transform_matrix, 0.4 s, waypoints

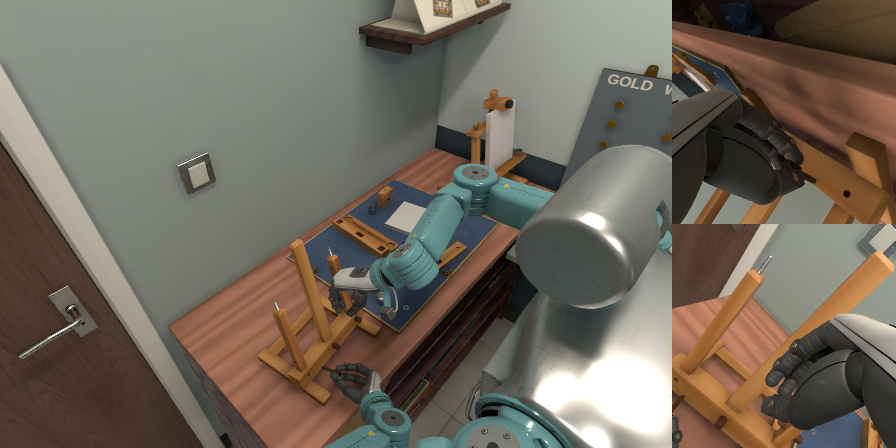R 456 83 1012, 13 9 -99, 97 20 15, 8, tips 15 36 124, 24 58 125, 6 58 125. L 425 151 864, 96 17 -24, -7 92 39, 4, tips 15 -39 124, 24 -55 125, 6 -59 125. Base. Camera 72 460 1696, 56 -53 -64, -72 -69 -6
right matrix: -0.207 0.970 0.131 0.456 0.976 0.196 0.095 0.083 0.066 0.147 -0.987 1.012; gripper: 0.008; thumb: 0.015 0.036 0.124; index: 0.024 0.058 0.125; middle: 0.006 0.058 0.125
left matrix: -0.284 -0.068 0.956 0.425 0.357 0.918 0.171 0.151 -0.890 0.390 -0.237 0.864; gripper: 0.004; thumb: 0.015 -0.039 0.124; index: 0.024 -0.055 0.125; middle: 0.006 -0.059 0.125
base: 0.000 0.000 0.000

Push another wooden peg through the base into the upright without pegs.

right matrix: -0.366 0.895 0.255 0.473 0.929 0.370 0.035 0.128 -0.063 0.250 -0.966 0.962; thumb: 0.015 0.035 0.124; index: 0.024 0.058 0.126
left matrix: -0.219 -0.028 0.975 0.426 0.476 0.870 0.132 0.178 -0.852 0.493 -0.177 0.851; gripper: 0.000; thumb: 0.015 -0.053 0.119; index: 0.022 -0.049 0.122; middle: 0.006 -0.050 0.121
